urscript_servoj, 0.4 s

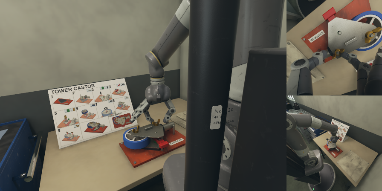R joints -14 -3 10 130 -16 63 -72, 384 145 107, 0 0 -100, 20 98 0, 41, tips 0 -33 175, 30 124 158, 0 31 178, -30 124 158. Torso joints 679. Base. Camera -244 256 435, 95 -7 -31, -9 -99 -6
servoj([-0.2477, -0.0589, 0.1681, 2.2694, -0.2801, 1.0912, -1.2570])
rq_move(186)
set_thumb([0.000, -0.033, 0.175])
set_index([0.030, 0.124, 0.158])
set_middle([0.000, 0.031, 0.178])
set_ring([-0.030, 0.124, 0.158])
set_torso([0.679])
set_base([0.000, 0.000, 0.0000])

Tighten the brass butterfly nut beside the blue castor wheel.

servoj([-0.2606, -0.0397, 0.1844, 2.2638, -0.2778, 1.0702, -1.2067])
rq_move(212)
set_thumb([0.000, -0.025, 0.176])
set_index([0.030, 0.125, 0.157])
set_middle([0.000, 0.023, 0.178])
set_ring([-0.030, 0.125, 0.156])
set_base([0.000, 0.000, -0.0005])
